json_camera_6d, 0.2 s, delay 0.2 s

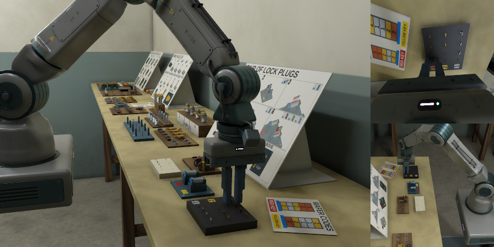R 95 146 731, 0 97 22, -96 6 -27, 12. Camera 331, 0 -98 -22
{"arm": {"position": [0.095, 0.146, 0.731], "rotation": [0.279, 0.216, -0.936, -0.960, 0.062, -0.272], "gripper": 0.012}}

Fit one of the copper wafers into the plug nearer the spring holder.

{"arm": {"position": [0.094, 0.146, 0.731], "rotation": [0.280, 0.216, -0.935, -0.960, 0.062, -0.273], "gripper": 0.000}}
